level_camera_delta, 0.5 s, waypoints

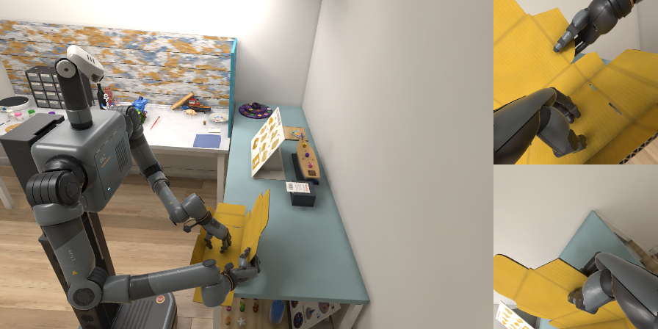R 75 863 704, 11 -1 99, 90 42 -9, 0, tips 16 37 123, 24 50 125, 6 53 124, -13 56 120. L -59 958 795, -4 100 -1, -99 -4 16, 32, tips 17 -23 123, 26 -72 125, 6 -71 125, -15 -71 121. Base. Camera 1838, 4 56 83, 100 -7 0

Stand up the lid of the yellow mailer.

R514505498500500507500t505524490i499483492m500494497r500498499 L498510502501500503499t500499500i500503500m500499501r500499500 B500500500
